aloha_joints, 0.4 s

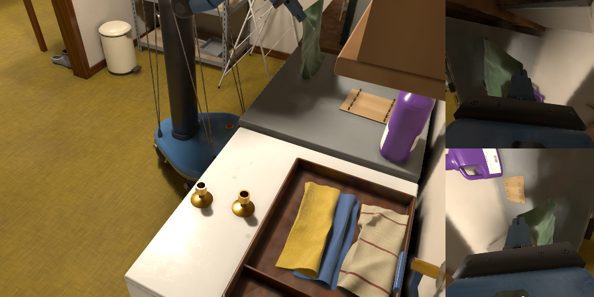R joints -13 -8 137 -9 -84 -80, 489 -159 1105, 71 0 -70, -70 0 -71, 2. L joints -31 -2 131 -21 -88 -67, 491 64 1106, 71 0 -70, 70 -1 71, 2. Torso joints 795. Base. Camera 805 -1367 1610, -34 66 -67, 89 45 0
[-0.541, -0.039, 2.282, -0.374, -1.533, -1.162, 0.02, -0.226, -0.144, 2.384, -0.166, -1.464, -1.392, 0.02, 0.795, 0.000, 0.000, 0.000]

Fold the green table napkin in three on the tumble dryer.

[-0.519, 0.064, 2.295, -0.361, -1.636, -1.219, 0.03, -0.190, -0.031, 2.406, -0.141, -1.592, -1.439, 0.03, 0.795, 0.000, 0.000, 0.000]
